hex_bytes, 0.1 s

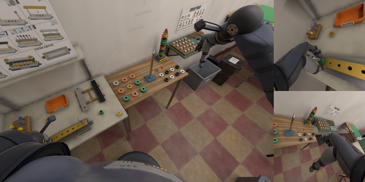R 294 332 432, 0 100 0, 18 0 98, 96, tips 15 -12 123, 21 106 124, 4 106 125, -13 107 122, -28 104 102. L -490 648 130, 0 100 1, 95 0 -31, 27, tips 15 -26 124, 24 -68 125, 7 -68 125, -10 -40 61, -22 -41 55. Base. Camera 1520, 0 82 58, 100 0 0

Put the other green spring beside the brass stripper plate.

8008008008008008000008008008008008008008008008008008008008008008008827EC7807FF80180EA1B80081B8008007E48008007E8800800800800800800800800800800
